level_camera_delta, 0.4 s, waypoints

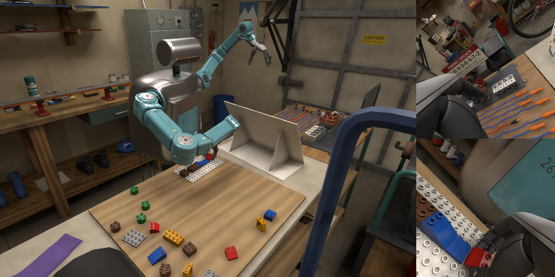R 13 619 1037, 1 100 1, -75 0 66, 25, tips 15 26 124, 25 66 125, 6 66 125. L 307 250 1507, 0 100 0, -89 0 46, 96, tips 15 12 123, 21 -106 124, 4 -106 125. Base. Camera 657, 0 45 89, 100 -1 0

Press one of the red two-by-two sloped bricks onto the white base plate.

R501501496500500500485t504535486i497483494m499483492 L500500500500500500500 B500500500
